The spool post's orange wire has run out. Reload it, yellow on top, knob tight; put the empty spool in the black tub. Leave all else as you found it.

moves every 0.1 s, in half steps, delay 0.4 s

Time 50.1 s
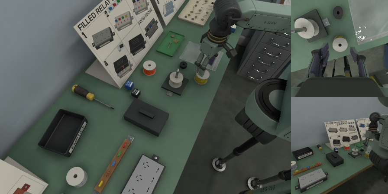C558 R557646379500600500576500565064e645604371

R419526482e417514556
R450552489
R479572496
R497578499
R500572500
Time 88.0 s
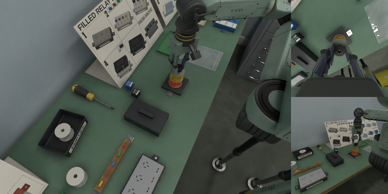C558 R530642373500600500594500533032e618592386

R500500500500608500500e499504503
R500500500500610500500e498502501
R500500500500610500500e500500500
R500500500500610500500e497506504
R498500501500610500500e499496498
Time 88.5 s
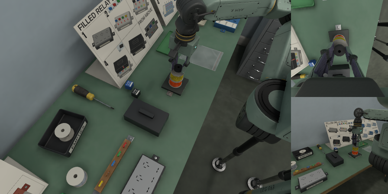C558 R530642373500600500576500435032e618592385

R498500501500608500500e500492496
R498500501502610499500e498500501
R501500502500608500500e497508504
R501500502500612500500e501496497
R501500502502610499500e499494498
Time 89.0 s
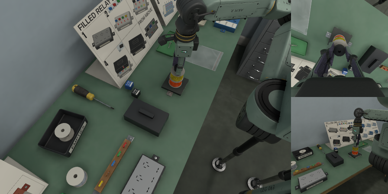C558 R530642373500600499483499401032e618592385

R501500502500608500500e498502501
R501500502500610500500e498502501
R501500502502612499500e497498499
R501500502500608500500e499498498
R501500502500610500500e498496497
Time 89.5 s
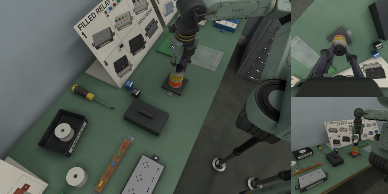C558 R530642373500600500406500465032e618592385

R501500502502602499500e498500501
R501500502500564500500
R501500502499524498500
hold
hold
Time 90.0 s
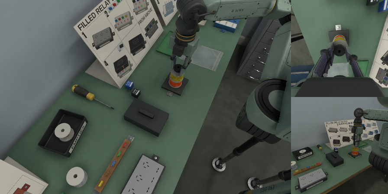C558 R530642373500600500422500563032e619592385

R501500502500478500510
R501500502500456500509
R500500500499430498500e488540523
R499500498501410497500
R500502500502400499500e492526514
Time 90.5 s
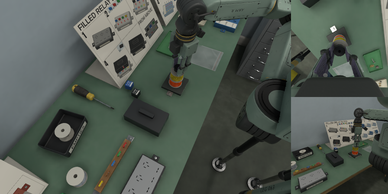C558 R529642373500600500444500583032e619592385

R500502500500396500500e497512506
R500500500500398500500e498502501
R500500500500396500500e499498498
R500500500500398500500e498504501
R500498500500396500500e500498500
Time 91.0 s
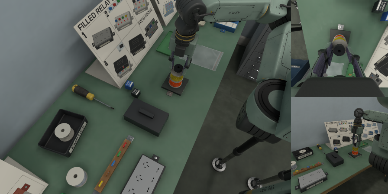C558 R530642373500600500404500528041e616600390

R500500500500396500500e498502501
R502500499500398500500e500500500
R500500500500400500500e503492496
R500500500500400500500e499496498
R500500500500396500500e500500500
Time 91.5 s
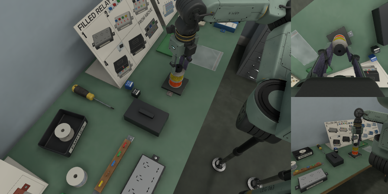C558 R529642373500600500423500437041e616601390

R500500500500396500500e500500500
R500500500500398500500e498504501
R500500500500398500500e499498498
R500500500500400500500e498502501
R500500500500398500500e498502501
